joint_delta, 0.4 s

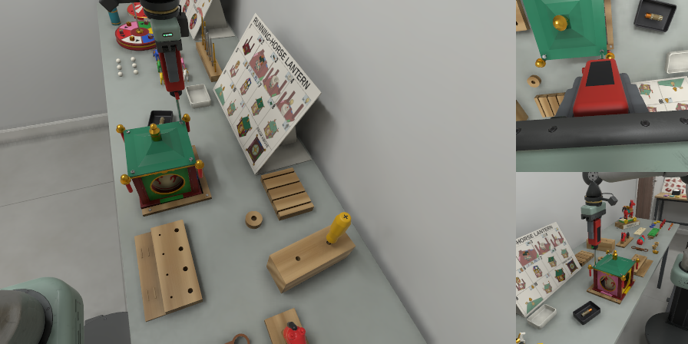R joints 23 27 -38 76 16 82 31, 407 -405 300, 0 0 -100, 100 -2 0, 42. Torso joints 442. Base. Camera -187 -355 684, 55 -27 -79, -35 -93 8

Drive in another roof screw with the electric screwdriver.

R499502501511502488499490 B500500500
